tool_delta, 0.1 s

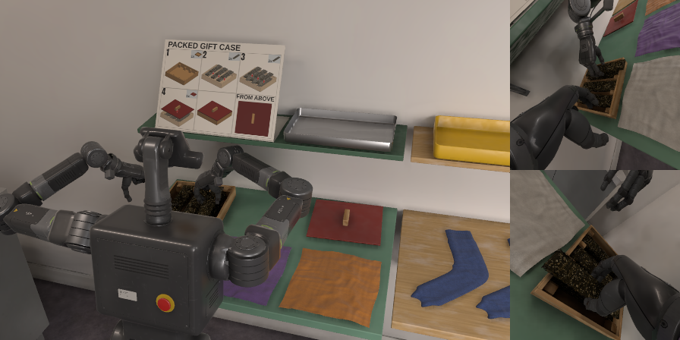R -209 969 1466, 6 99 15, -97 3 23, 36, tips 15 20 124, 24 71 125, 6 71 125, -10 42 57, -22 41 52. L -435 896 1409, 3 100 8, -89 7 -45, 62, tips 15 -8 125, 24 -84 126, 6 -85 126, -10 -41 66, -21 -39 60. Base. Camera 1788, -2 50 86, 100 5 0

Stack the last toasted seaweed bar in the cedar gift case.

R481499504500500500485t501508499i499496500m500496499r500500501l501499501 L500500500500500500501t500500500i500500500m500500500l500500500 B500500500
